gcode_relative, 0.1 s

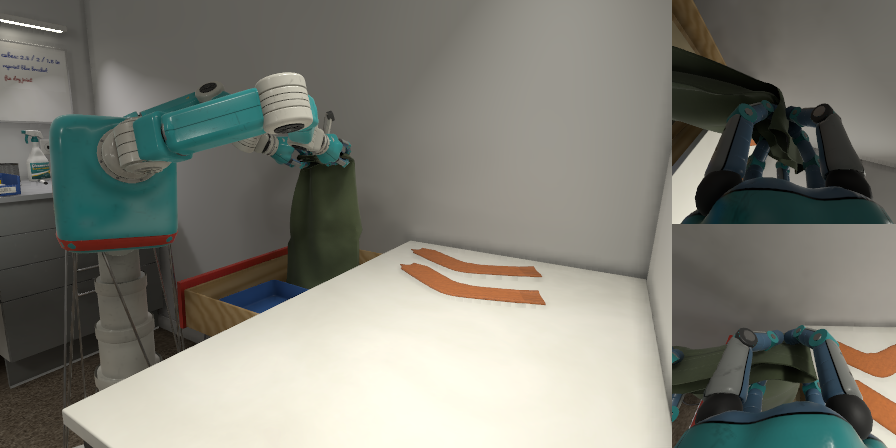R 606 -155 1109, 85 43 -30, 13 -73 -68, 6, tips 0 -10 121, 9 0 120, 0 10 120, -10 0 120. L 538 -52 1098, 94 12 -31, 12 73 67, 6, tips 0 10 121, 11 0 121, 0 -9 119, -10 0 119. Base. Camera -61 -1221 1177, 51 84 -21, 86 -51 2

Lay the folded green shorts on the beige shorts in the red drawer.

T1 G91 G1 X6.4 Y1.5 Z-3.4 A-0.3 B0.2 C-0.5 S0.0
T2 G91 G1 X6.5 Y1.9 Z-2.6 A-0.2 B0.5 C0.2 S0.0
